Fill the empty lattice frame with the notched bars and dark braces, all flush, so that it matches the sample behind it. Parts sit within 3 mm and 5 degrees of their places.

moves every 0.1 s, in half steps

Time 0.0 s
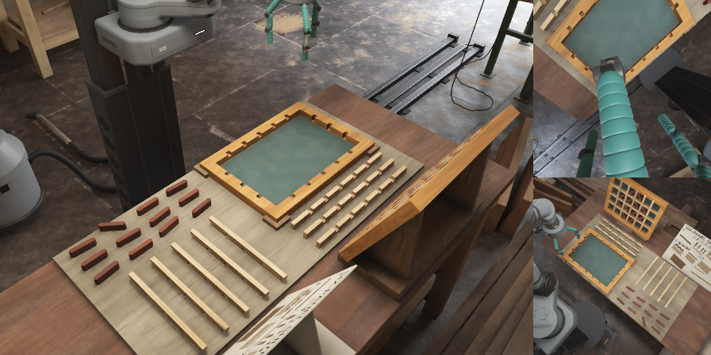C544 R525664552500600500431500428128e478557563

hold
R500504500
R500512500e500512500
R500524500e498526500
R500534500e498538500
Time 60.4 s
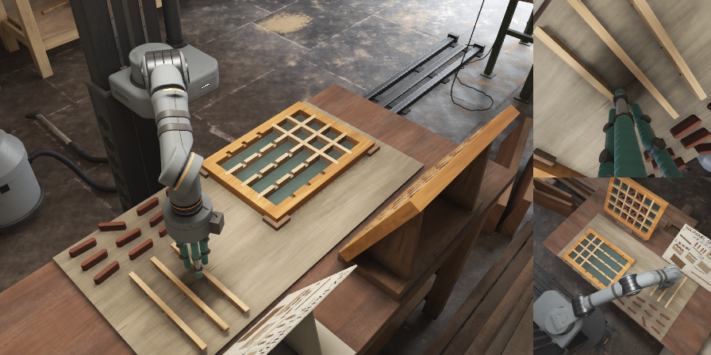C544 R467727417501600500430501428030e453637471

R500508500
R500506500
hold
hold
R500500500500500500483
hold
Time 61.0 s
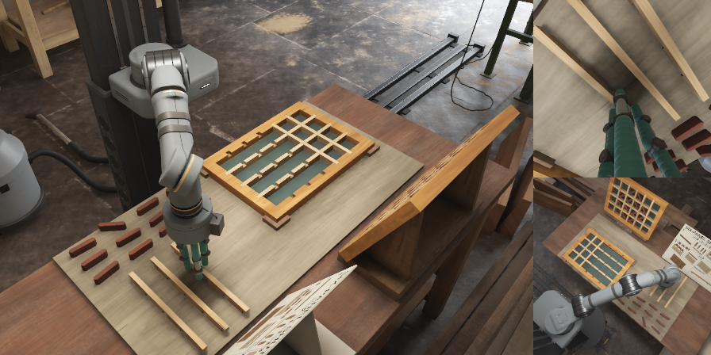C544 R467729417501600500430501428028e453637471

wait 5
R500500500500500500504
hold
hold
hold
hold
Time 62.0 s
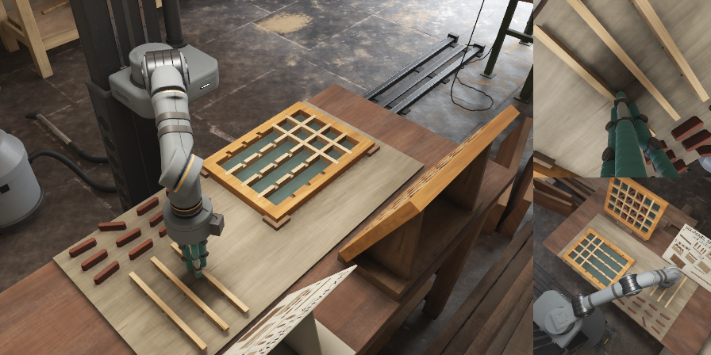C544 R467729417501600500430501428020e453637471

R502490500
R502476500
R500460500
R500450504
R510458523
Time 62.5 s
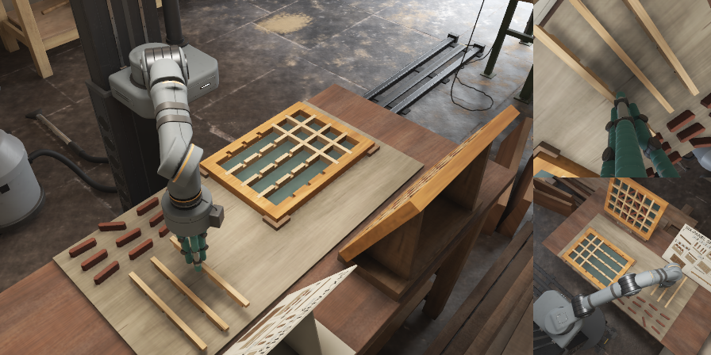C544 R468721417501600500430500428020e452634472

R520470546
R535482571
R544490590
R547496600
R548498602
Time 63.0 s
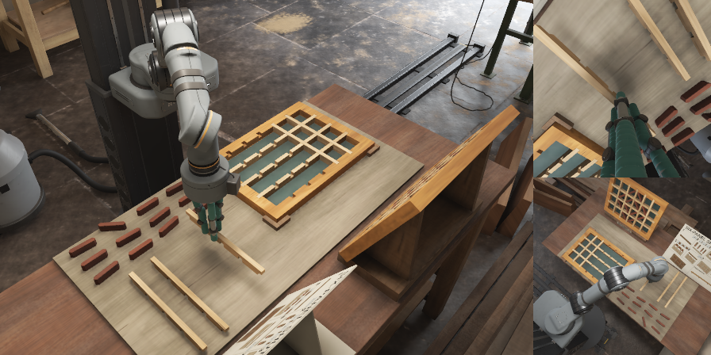C544 R477717436501600499430500428020e458619488

R548500602
R546500602e535468571
R548500602
R548500602
R548500602
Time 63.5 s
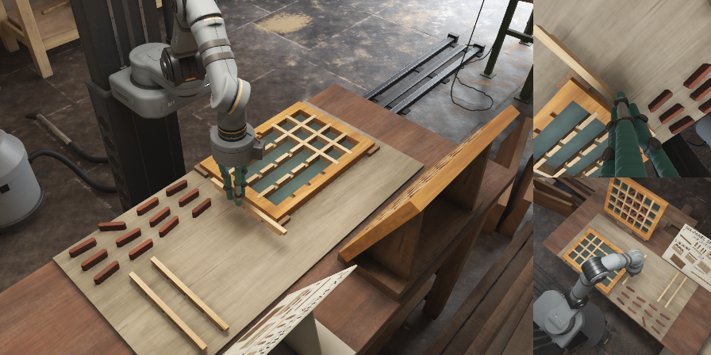C544 R489717464501600499430500428020e466610507

R547500600
R549500602
R549500602
R548500602
R548500602
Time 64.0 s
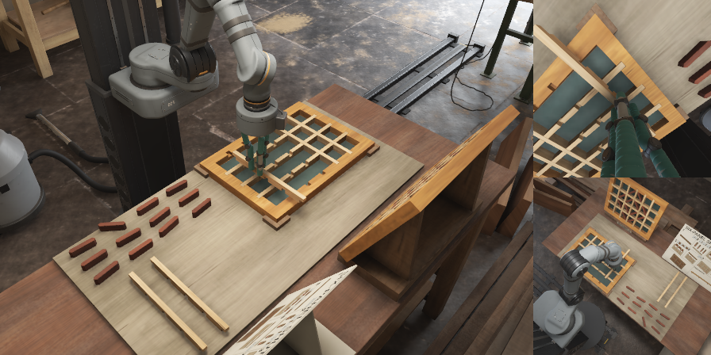C544 R502717491500600499430500428020e473605526

R548502602
R547502600
R544504590
R537506579
R528510560
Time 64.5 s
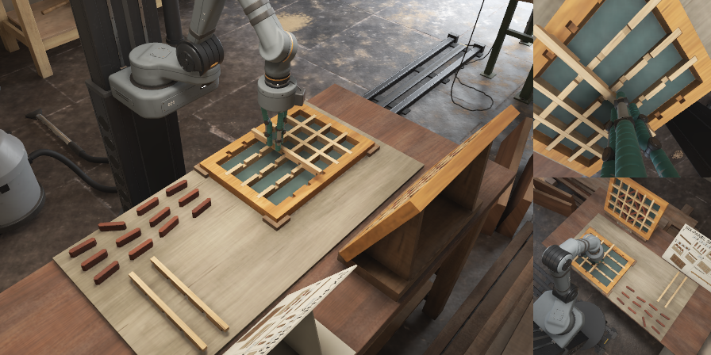C544 R514718516500600500430500428020e478604541

R518512541
R510512521
R505510508
hold
hold
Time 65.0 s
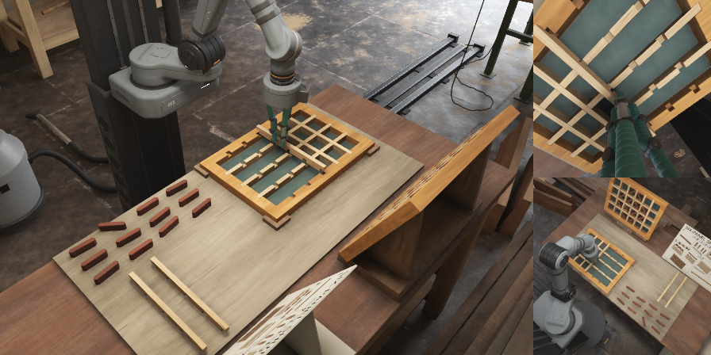C544 R516721522500600500430500428020e481604543

hold
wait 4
R500502500
R500504500
R500506500
R500508500
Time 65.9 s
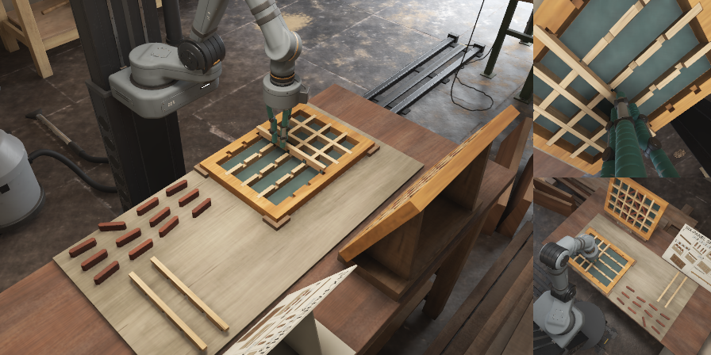C544 R516721522500600500430500428020e482605543

R500510500
R500512500
R500512500
R500512500
R500510500
